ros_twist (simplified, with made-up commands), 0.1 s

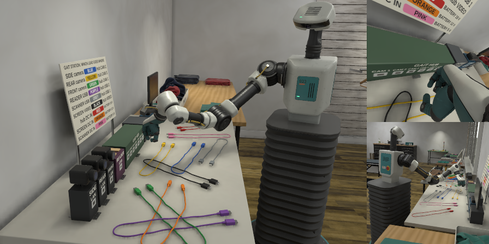R 473 -576 885, -1 0 -100, -39 -92 0, 7, tips 17 31 106, 18 62 108, 6 44 74, -10 40 66, -21 39 60. Base. Camera 1455 79 1325, -86 -43 -28, -46 89 2

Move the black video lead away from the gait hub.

twist: {linear: {x: 0.000, y: 0.000, z: 0.000}, angular: {x: 0.00, y: 0.00, z: 0.00}}
gripper: {position: 0.007}
thumb: {thumb_x: 0.000, thumb_y: 0.000, thumb_z: 0.000}
index: {index_x: 0.000, index_y: 0.000, index_z: 0.000}
middle: {middle_x: 0.000, middle_y: 0.000, middle_z: 0.000}
ring: {ring_x: 0.000, ring_y: 0.000, ring_z: 0.000}
little: {little_x: 0.000, little_y: 0.000, little_z: 0.000}
cmd_vel: {linear: {x: 0.000, y: 0.000}, angular: {z: 0.00}}
